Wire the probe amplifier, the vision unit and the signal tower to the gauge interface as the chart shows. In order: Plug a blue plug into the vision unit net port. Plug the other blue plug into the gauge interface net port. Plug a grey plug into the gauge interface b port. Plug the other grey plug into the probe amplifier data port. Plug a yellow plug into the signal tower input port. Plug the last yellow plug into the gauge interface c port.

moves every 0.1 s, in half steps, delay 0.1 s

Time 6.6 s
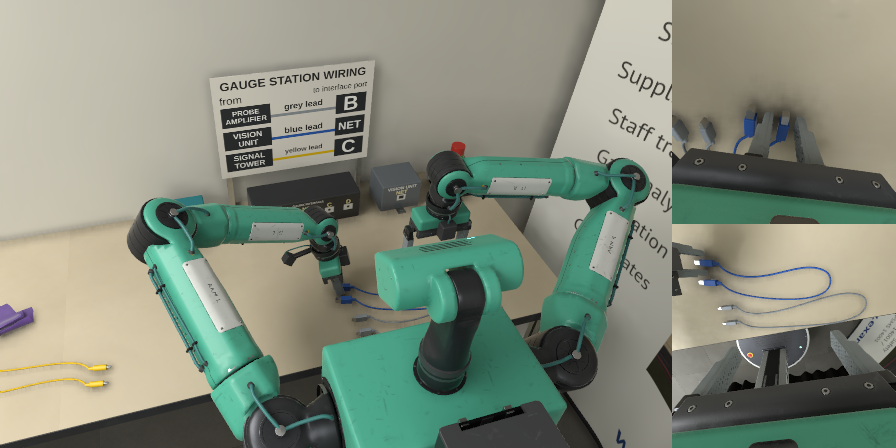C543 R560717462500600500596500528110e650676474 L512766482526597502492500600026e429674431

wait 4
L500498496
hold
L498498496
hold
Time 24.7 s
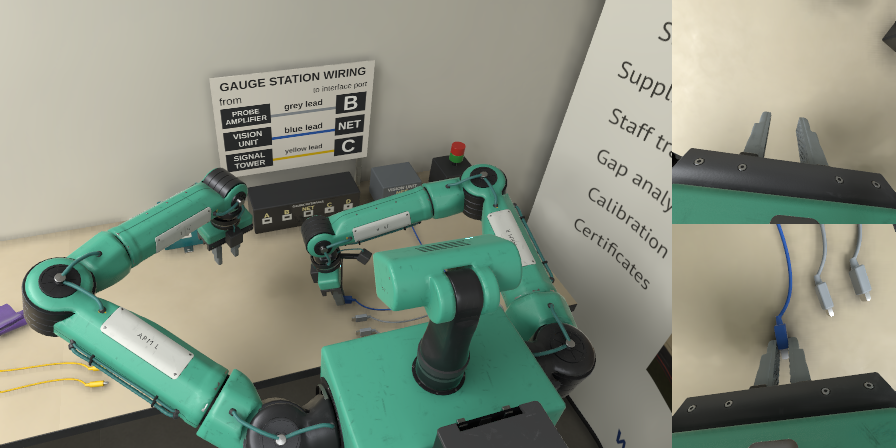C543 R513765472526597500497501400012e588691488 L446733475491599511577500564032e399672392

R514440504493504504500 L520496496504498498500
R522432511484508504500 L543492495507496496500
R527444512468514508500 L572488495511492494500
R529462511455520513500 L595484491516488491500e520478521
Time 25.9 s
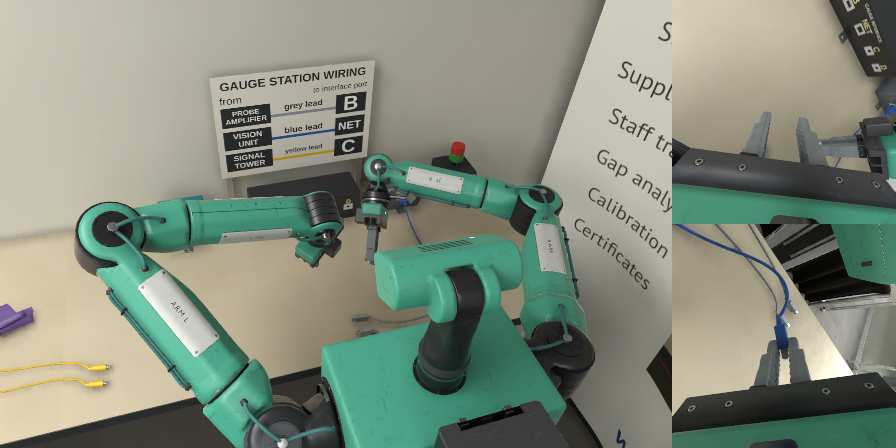C543 R531741483488562423474423442012e623708490 L506725470501590544554462575032e422654410

R512488505482508505500 L617480488521484488500e593458549
R506494503490504503500 L613486490521484488500e599462548
R503496501 L603506505518486490500e600478553
L586528524516490491500e590500556
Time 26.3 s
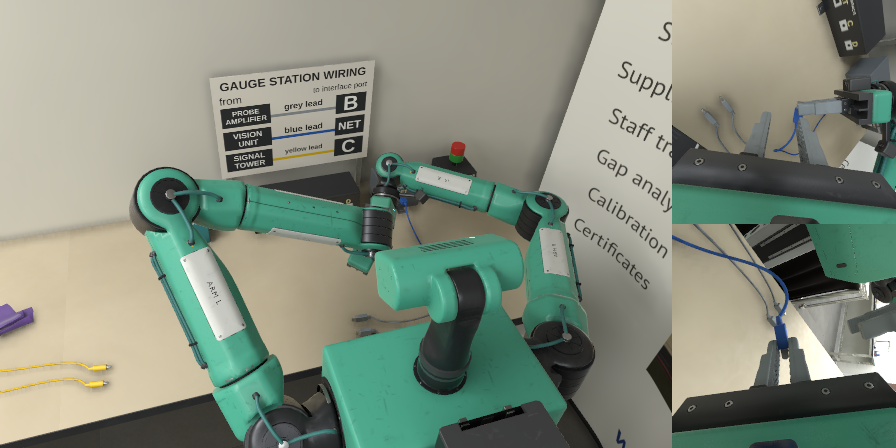C543 R533740484484555418474417450012e626711489 L530723469502582557542448574032e444645420

L551540531510494492500e557518546
L518540529
L499528519
L496514509
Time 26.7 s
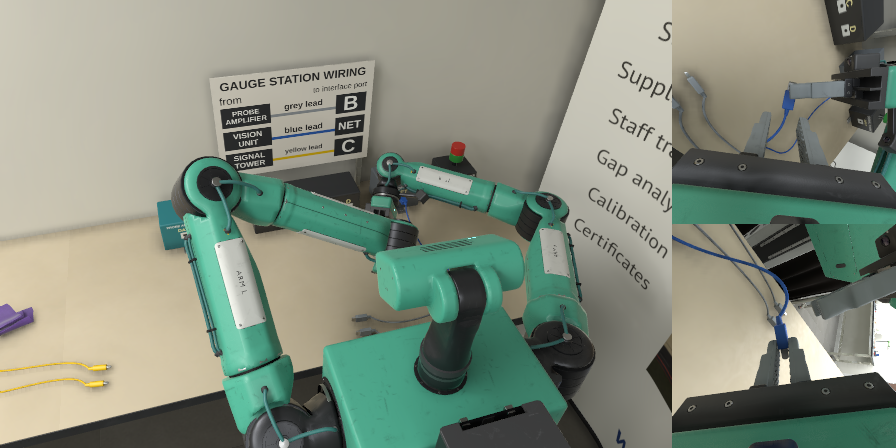C543 R533740484484555418474417450012e626711489 L538731475503580560538444573032e453649428

hold
hold
hold
hold
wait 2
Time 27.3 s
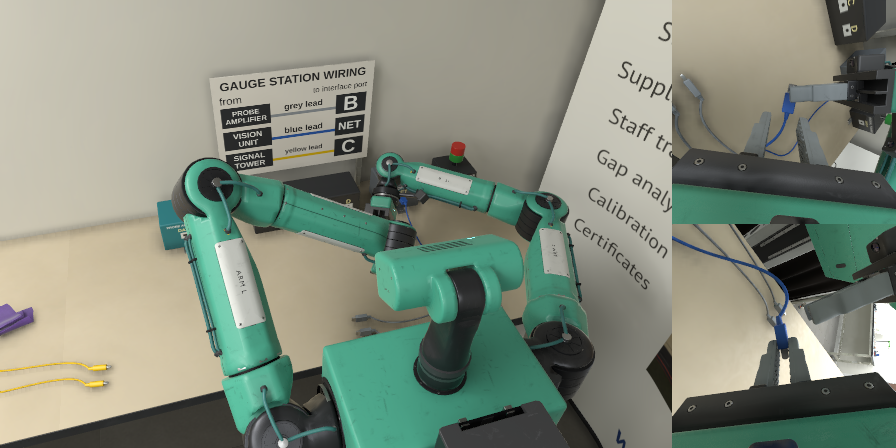C543 R533740484484555418474417450012e626711489 L537732476503580560538443573032e452649428

R498498496
R495498496 L496498497
hold
hold
hold
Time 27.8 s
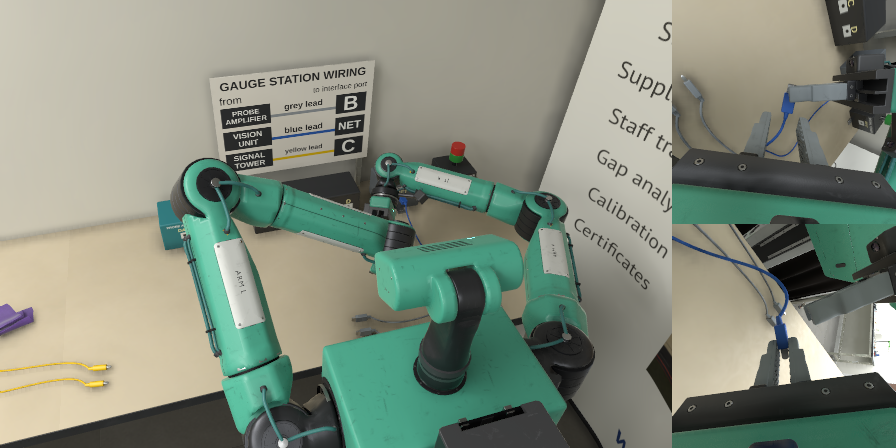C543 R532740484484555418474417450012e625711489 L537732476503580560538443573032e452649428

L501508506501502502500
L500516516
L500520521501502502500
L500522521501502502500
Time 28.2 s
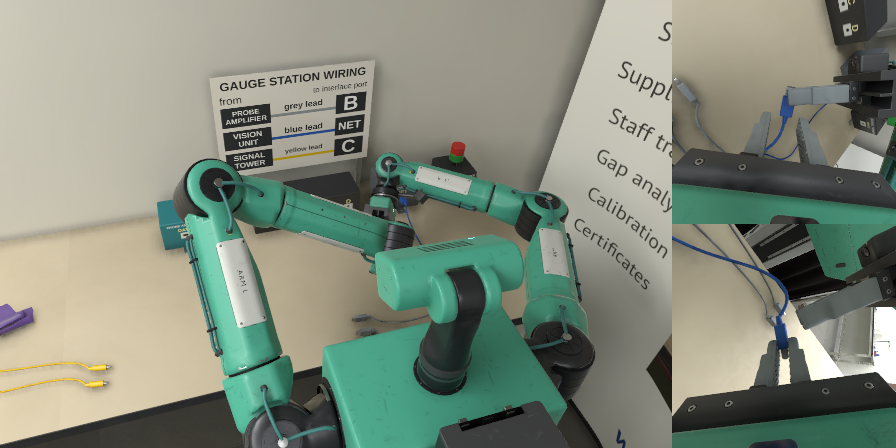C543 R532740484484555418474417450012e625711489 L537735479503580561540444572032e453652430

L501522518
L501518513
L499512507
L497508504
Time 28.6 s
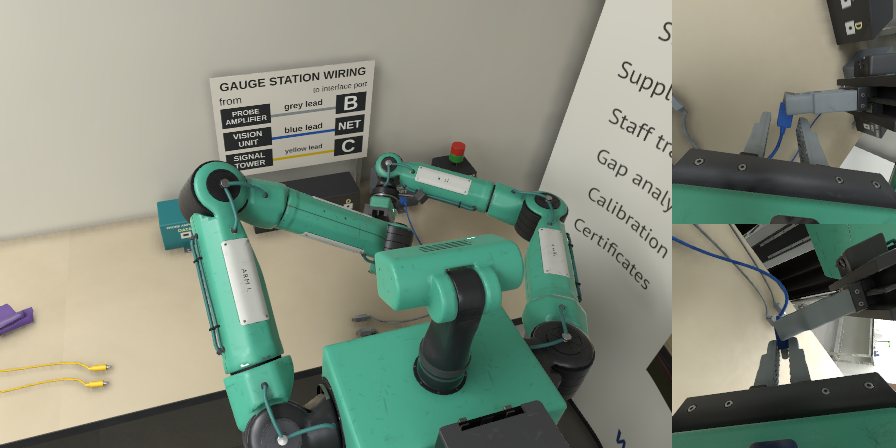C543 R533740484484555418474417450012e625711489 L537739483503579561540444572032e454655433

L498502501
hold
hold
L499498498500500500468
hold
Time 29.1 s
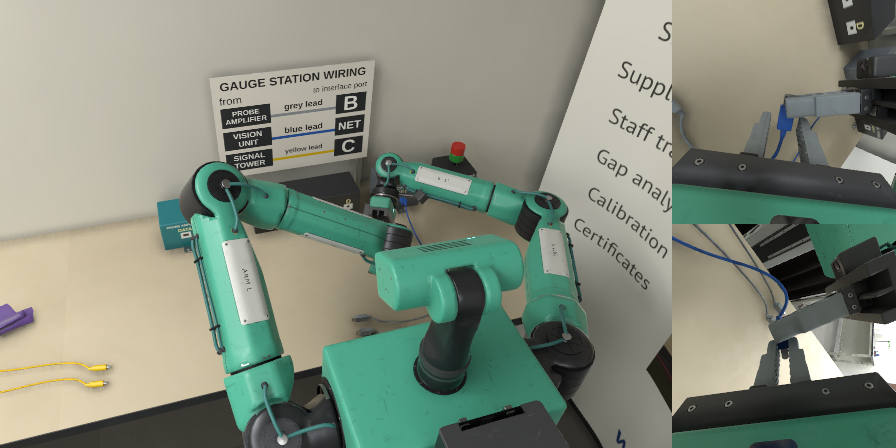C543 R533740484484555418474417450012e625711489 L537740483503580561540444572032e454655433

hold
hold
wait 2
R499498498500500500514
hold
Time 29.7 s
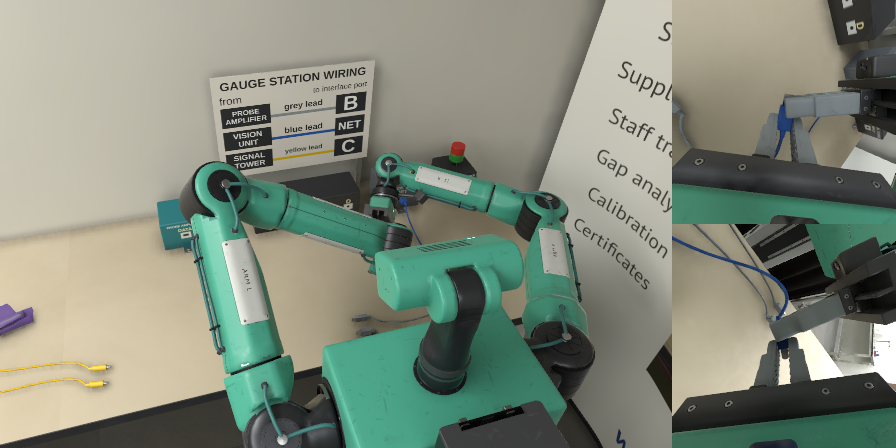C543 R532740484484555418474417450013e625711489 L537740483503580561540444572016e454655433

hold
hold
R500494504
R499484519
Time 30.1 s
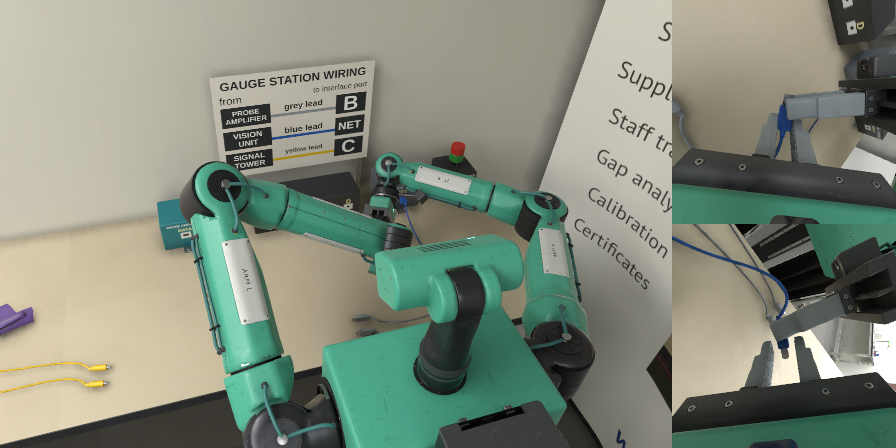C543 R533740484484555418474417450026e625711489 L537740483502580560540444572016e454655433

R511474528
R532468530
R561470512
R588480481e578490480
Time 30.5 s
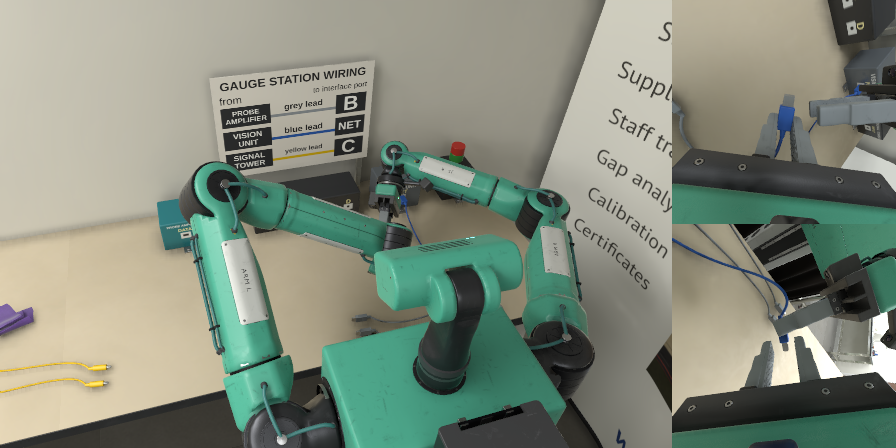C543 R540734490484555418474417450026e629709488 L537740484503580560540444572016e454655433

R604486461e598490467 L499500503499504503500
R607488455 L493502513495510507500
R603492455 L487506530491518512500
R600490457 L478506546485528515500
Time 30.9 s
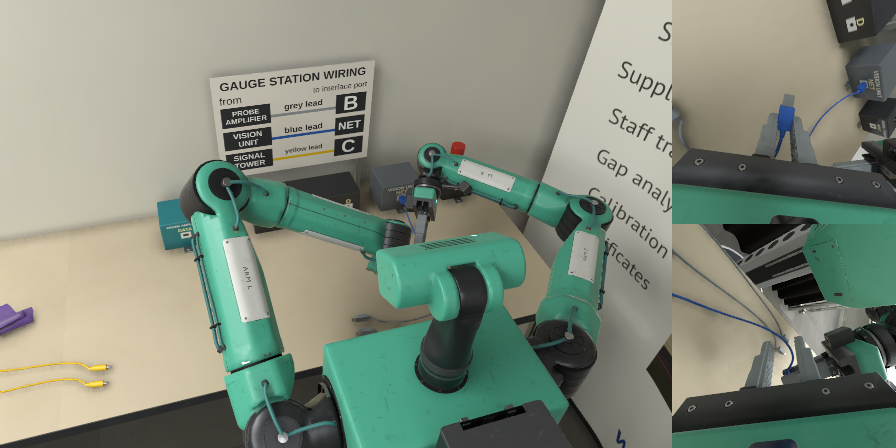C543 R563731481483555418474417450026e652707480 L536741487503582557549449571016e453656434

R585490465 L471510559481536520500
R564492472 L468512566479540525500
R541496480 L468512570479542525500
R524496489 L468510570479542525500
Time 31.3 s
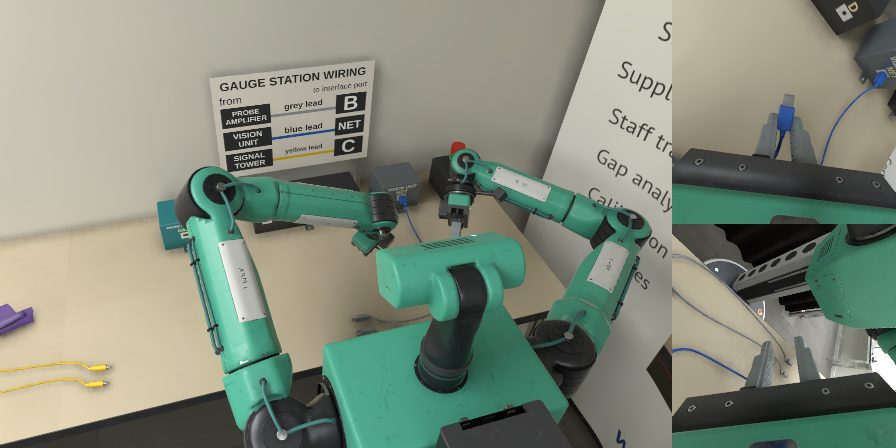C543 R577730475483554418475417450026e665708471 L530743502502590543575470559016e450662437

R511496494501500497500 L465510569479542525500
L467512568479544525500
R500498496 L468518570481538524500
L468524575487530518500
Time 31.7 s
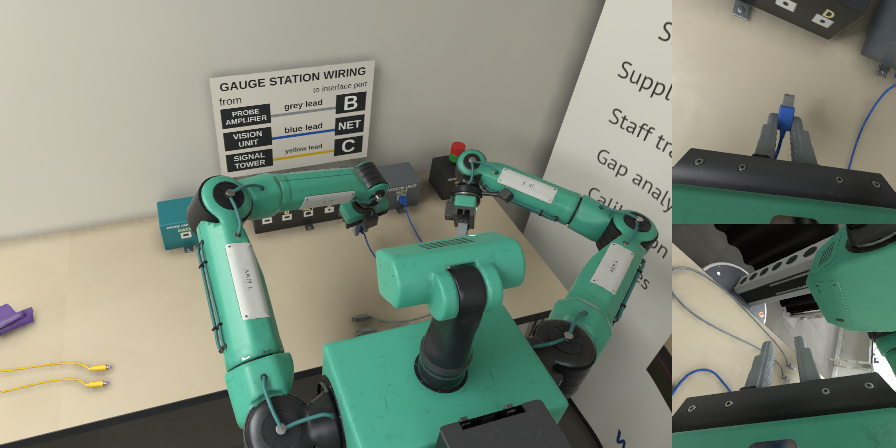C543 R579730474484555418474418450026e666708470 L523747518496596527593494537016e455672444

L471528568492518511500
L477526554498508505500
L483520536
L490512519
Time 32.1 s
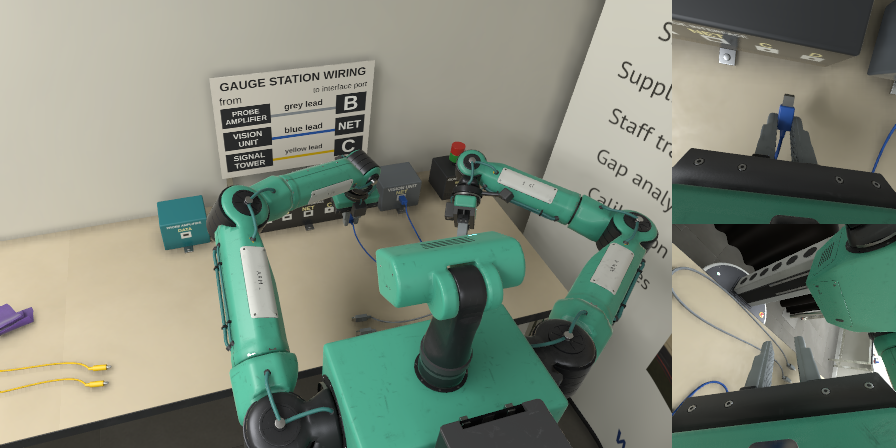C543 R579730474484555418474417450026e666708470 L518753530493597524596500529016e460681448

L495504507
hold
hold
hold
L484498495
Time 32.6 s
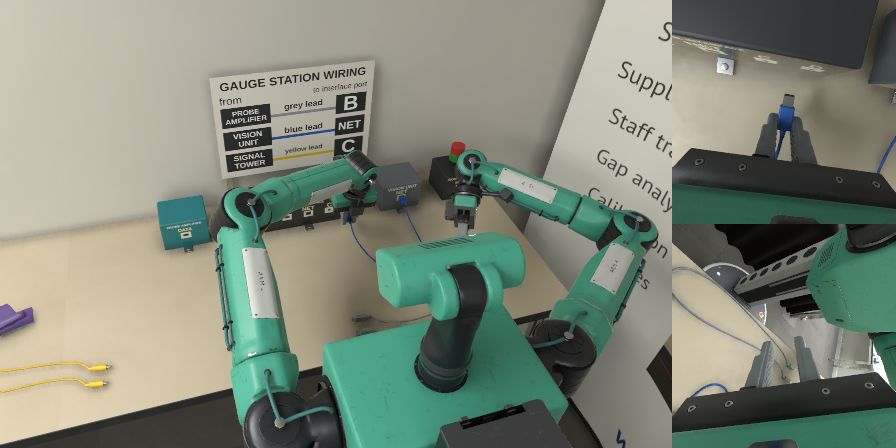C543 R579730474484555418474417450026e666708470 L517754532493597525596500529016e461682449

L467500493
L444502490497500499500
L429504487
L424504489
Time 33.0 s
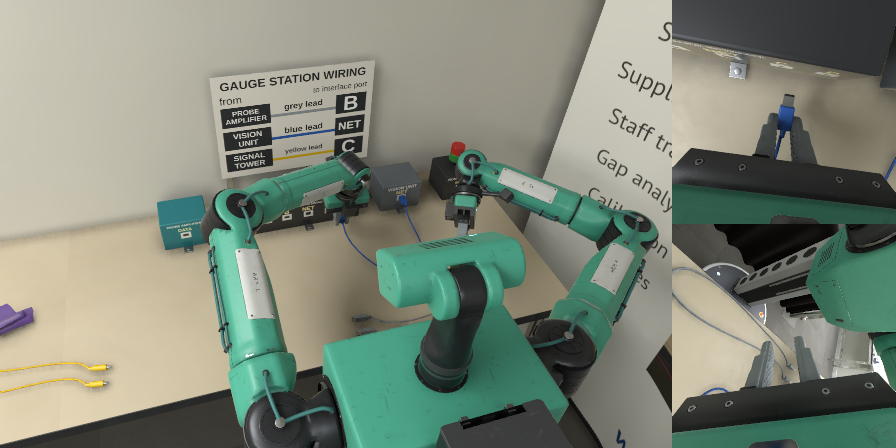C543 R579730474484555418474417450026e666708470 L509754530493597524596500529016e452682446

L430504493498498501500
L448508501
L467510507
L481508508
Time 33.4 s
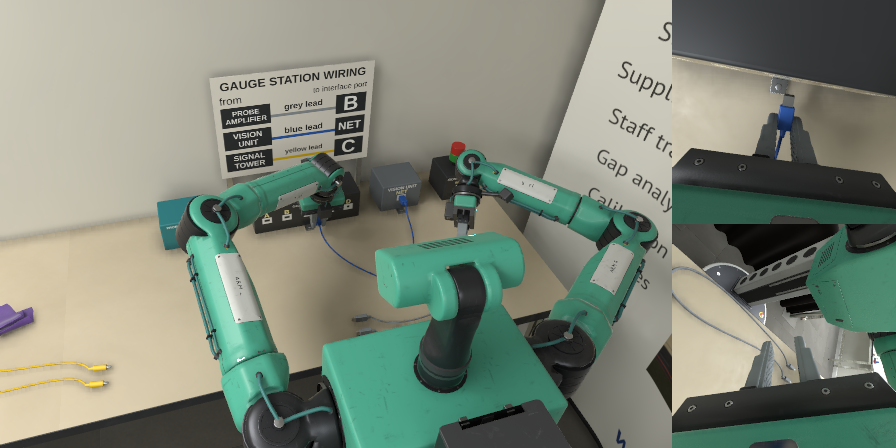C543 R579730474484555418474417450026e666708470 L495756530493597522596501529016e445684444

L489502504
L494500501
hold
hold
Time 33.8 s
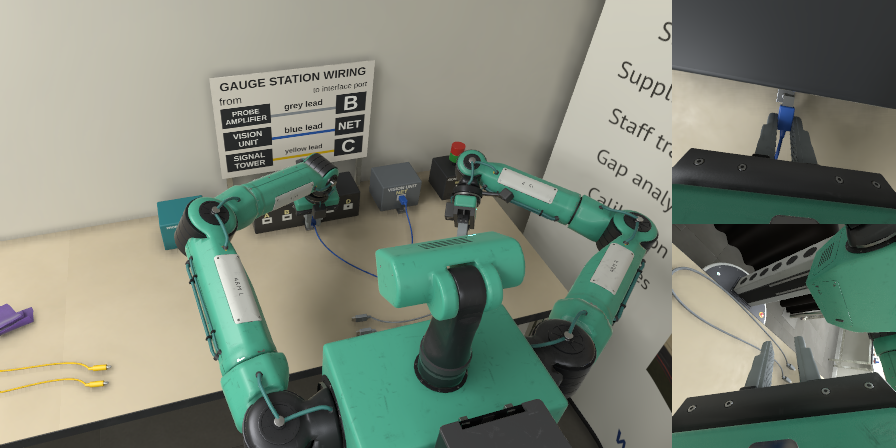C543 R579730474484555418474417450026e666708470 L493757532492597523596501529016e445684444

hold
L496498505
L493498513
L493498517
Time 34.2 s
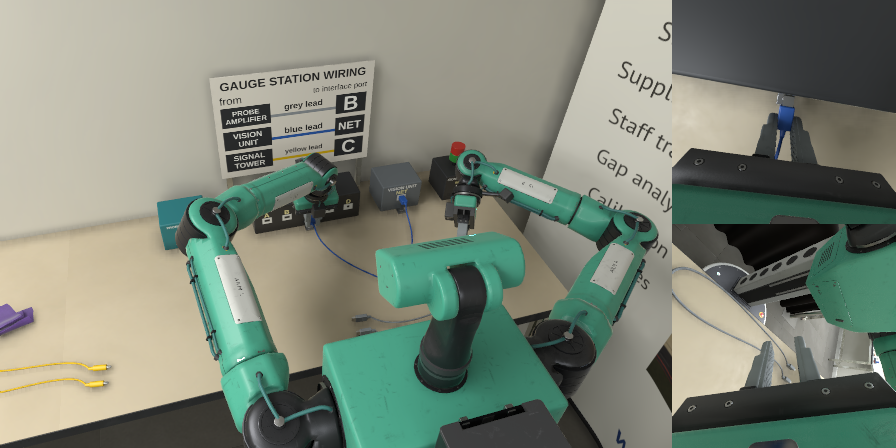C543 R579730474484555418474417450026e666708470 L493757533492597522596501529016e446685444

L493498517
L493498517502502499500
L493498515
L493498515
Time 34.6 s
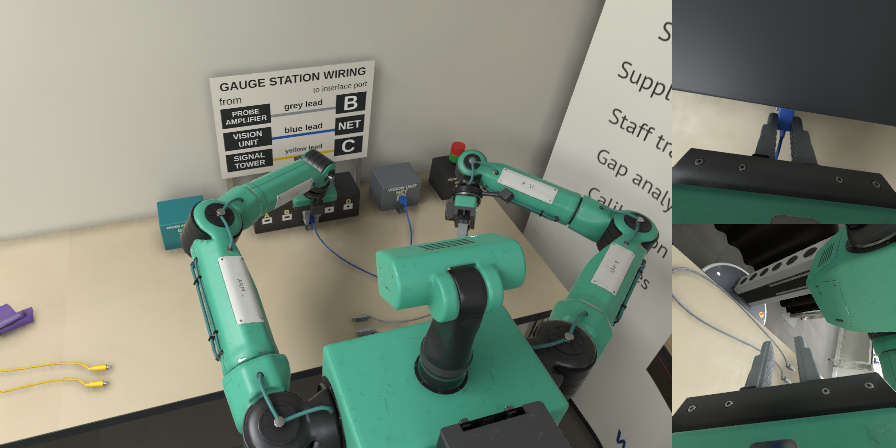C543 R579730474484555418474418450026e666708470 L492757536493597521596500529016e447687446

hold
hold
L496498505
L496498502
L499498498
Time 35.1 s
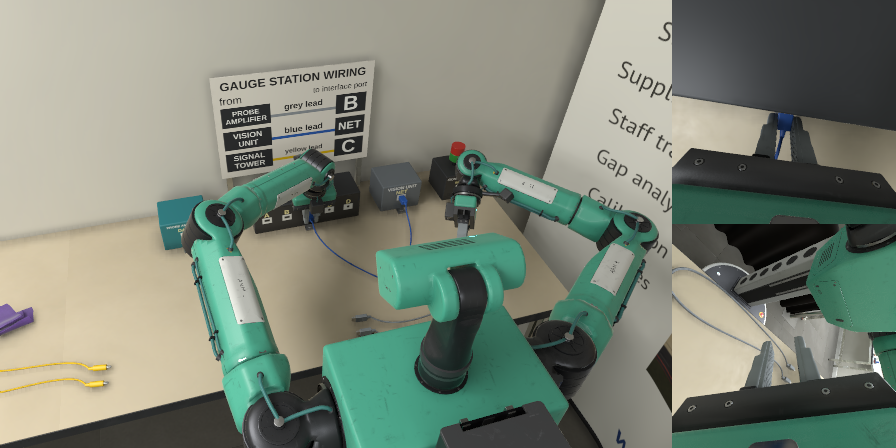C543 R579730474484555418474417450026e666708470 L492757536493597522596500529016e447687446

L501498493
hold
hold
hold
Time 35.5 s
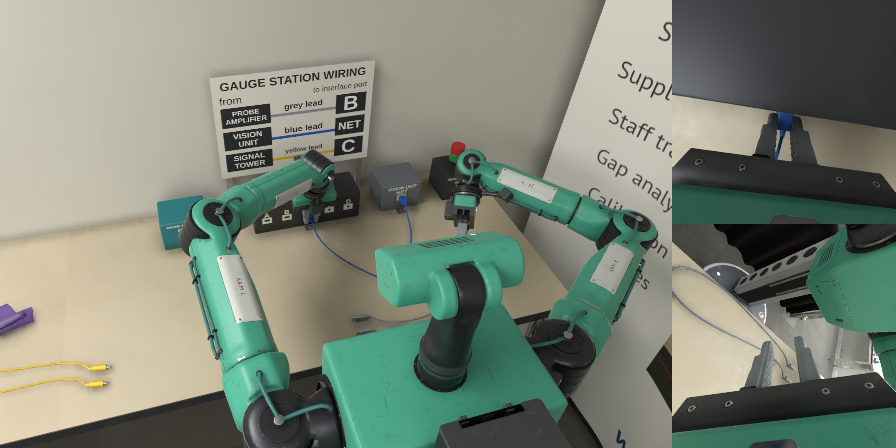C543 R579730475484555418474417450026e666708470 L492757536493597523596500529016e446686445

R500498496500500500497 L501496493500500500516
hold
R498498496
hold
R491502496504496500500 L500492496
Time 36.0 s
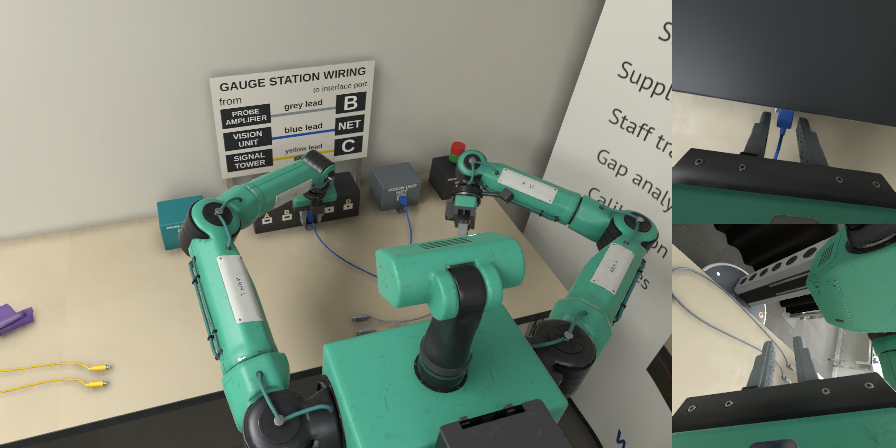C543 R579730474484555418474417450023e666708470 L492757535493597523596500529032e446686445

R479510491511492499500 L504478486
R459518484519488497500 L500458470e489472488
R439526476529482495500 L490444453499500498500e475456475
R425534471540476494500 L472444436e452458462
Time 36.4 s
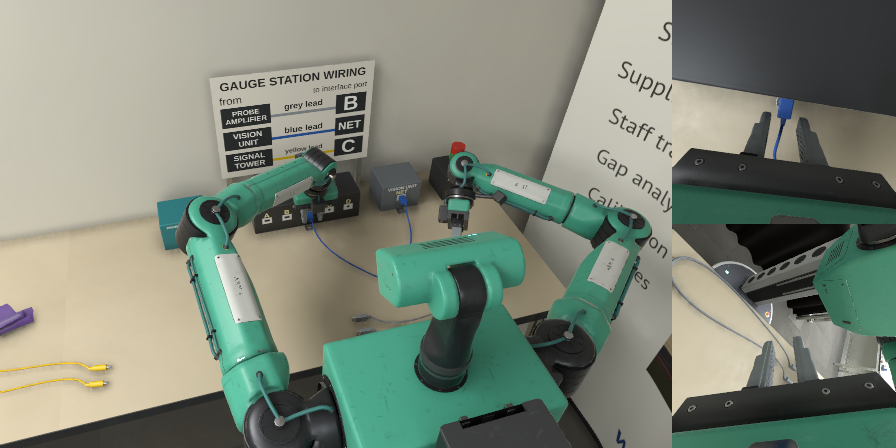C543 R573733472491563423476423440023e659707475 L492751531493597523596500529032e443679441

R415540469545474494500 L447460420497500499500e431468449
R410542469545472494500 L428472414495500498500
R410540469545472494500 L422476413495500498500
R411538471546472493500 L423476410495500498500
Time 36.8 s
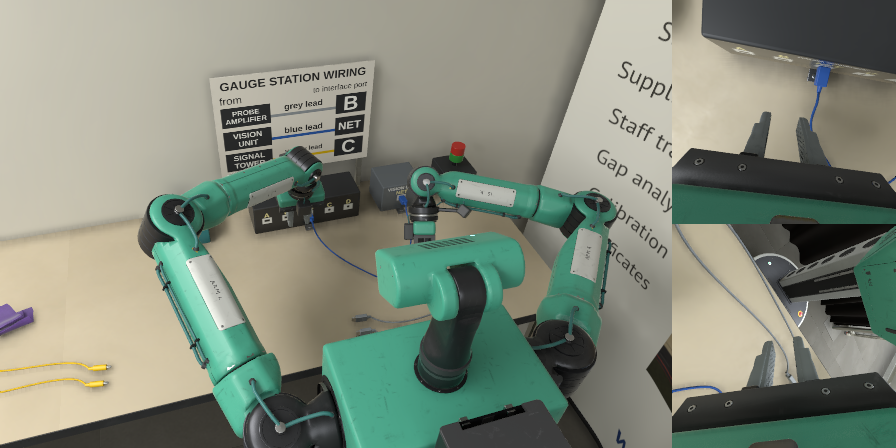C543 R555743466509585447489448415023e638703485 L480743514494598521596500529032e425673427

R411538471546472493500e376470532 L423476410495500498500
R409536472545472494500 L423478410495500498500
R414534472543472495500 L423478410495500498500e436496416
R426528477537476496500 L426478415495500498500e442498415
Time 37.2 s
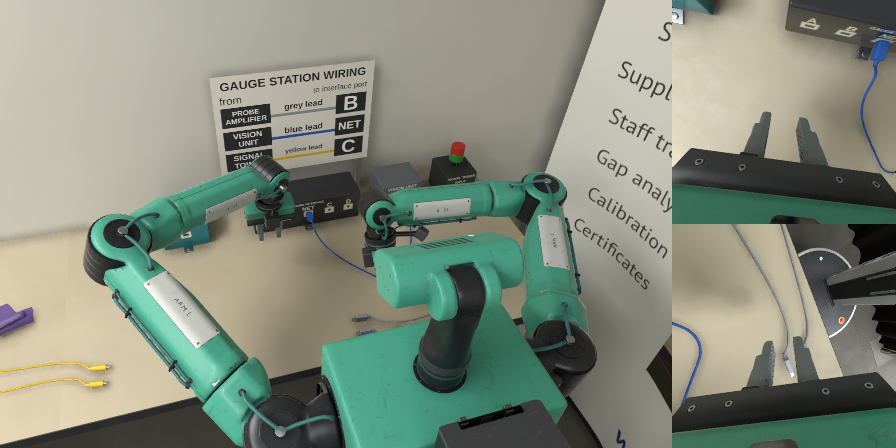C543 R535751461522596482507480402023e609696491 L464738495495598518596500529032e409671409

R445520482529484498500 L430478418495498498500e448504417
R466512489520490498500 L443482429
R483506493511494499500 L458486448496500500500
R495504498504496500500 L472490465
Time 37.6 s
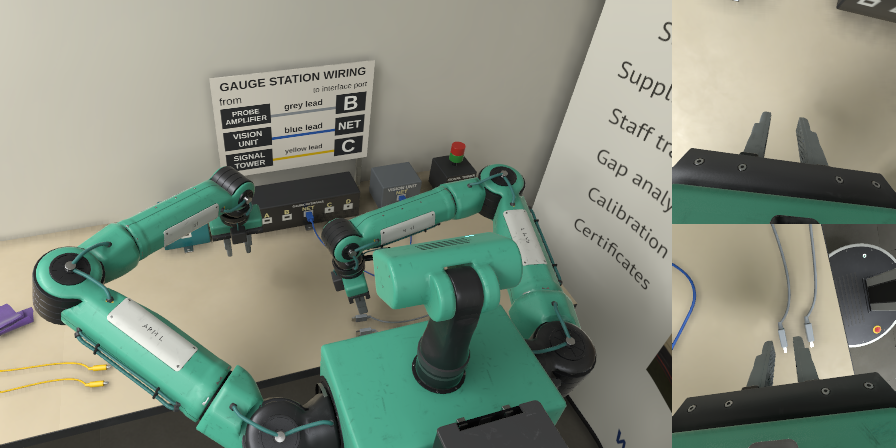C543 R524755457526597503518499402023e595693490 L449734479496599516596499529032e399672392

L485494481
L494496489
hold
hold
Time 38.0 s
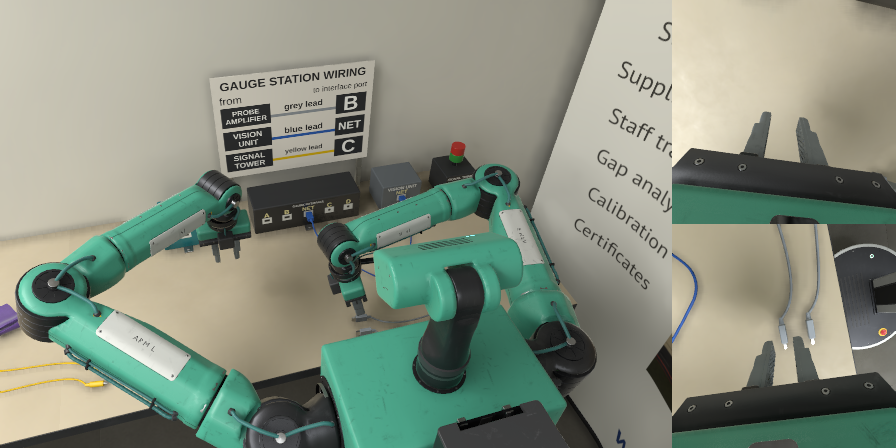C543 R523756458526597505519500402023e594693490 L446733475496599514596500529032e397673389

hold
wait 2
R504498500 L506498499
R506498499
L504498500
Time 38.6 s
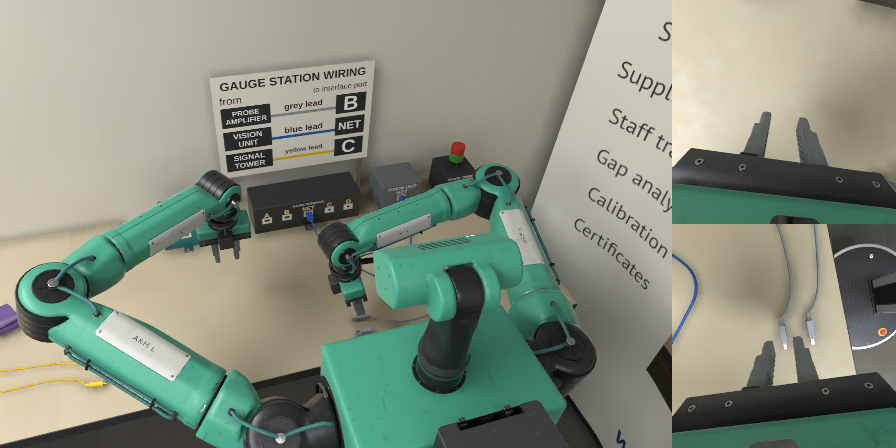C543 R524756458526597505519500402023e595693490 L446733475496599514596500529032e398673389

hold
hold
R496518500
R491536500501500502500
R493542499
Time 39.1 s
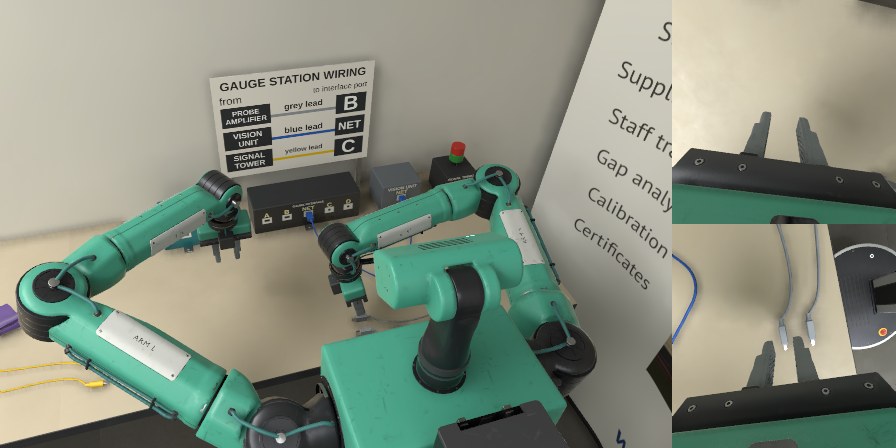C543 R523759458526597505519500402023e593696490 L446733475496599514596500529032e398673390

R497538499
R501528497
R501516497
hold
